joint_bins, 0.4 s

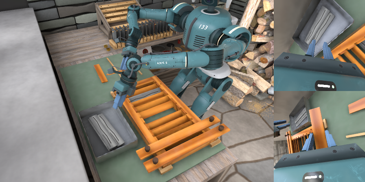R joints 93 41 -95 110 -120 50 -89, 546 -57 945, 58 42 -70, 0 -86 -52, 39. L joints 104 23 -112 59 92 -64 -25, 688 204 947, 43 6 -90, -79 -45 -41, 26. Torso joints 323. Base. Camera 883 771 1544, -34 -67 -66, -89 46 0

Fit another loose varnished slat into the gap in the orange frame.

115 151 142 173 103 116 173 0 136 143 146 162 175 101 200 60 128 128 128 128
